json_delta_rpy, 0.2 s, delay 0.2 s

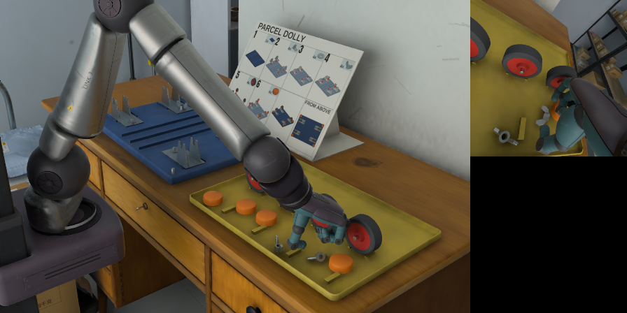R 405 -359 31, 0 0 -100, 94 -33 0, 30, tips 16 16 107, 16 78 108, 6 44 75, -10 40 66, -21 39 60. Base. Camera -258 -977 661, 54 71 -44, 80 -60 0

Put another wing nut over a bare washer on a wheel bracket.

{"arm": {"position": {"x": -0.1, "y": 0.0, "z": 8.6}, "rotation": {"roll": -6.3, "pitch": 2.1, "yaw": 0.8}}}
